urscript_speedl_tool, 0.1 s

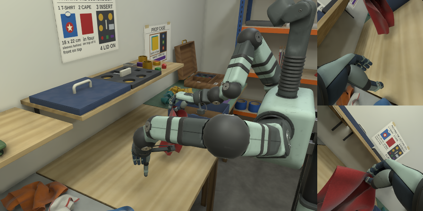R 61 425 966, -50 83 27, -73 -56 39, 0, tips 11 38 102, 18 48 105, 3 48 104, -11 44 102. L -56 543 721, 1 100 0, 28 0 -96, 55, tips 13 -5 105, 18 -73 105, 3 -73 105, -10 -74 102. Base. Camera 693, 0 39 92, 100 0 0

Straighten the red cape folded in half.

speedl(in_tool([-0.002, -0.059, -0.022, 0.07, -0.01, 0.02]), a=5) # right
rq_move(255) # right
set_thumb([0.000, 0.000, 0.000]) # right
set_index([0.000, 0.000, 0.000]) # right
set_middle([0.000, 0.000, 0.000]) # right
set_ring([0.000, 0.000, 0.000]) # right
speedl(in_tool([0.000, 0.000, 0.000, 0.00, 0.00, 0.00]), a=5) # left
rq_move(80) # left
set_thumb([0.000, 0.000, 0.000]) # left
set_index([0.000, 0.000, 0.000]) # left
set_middle([0.000, 0.000, 0.000]) # left
set_ring([0.000, 0.000, 0.000]) # left
set_base([0.000, 0.000, 0.00])
